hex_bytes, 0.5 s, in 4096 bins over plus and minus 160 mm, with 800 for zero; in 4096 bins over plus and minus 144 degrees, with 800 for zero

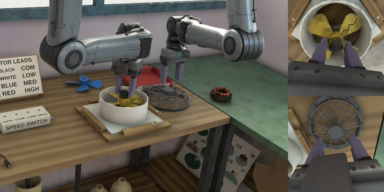R 167 595 1443, 0 100 0, 83 0 56, 62. L -4 590 1270, 0 100 0, 92 0 -39, 41. Base. Camera 696, 5 43 90, 99 -11 0

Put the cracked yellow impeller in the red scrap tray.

8008008008008008005608007F67F78017FFB51910800800800
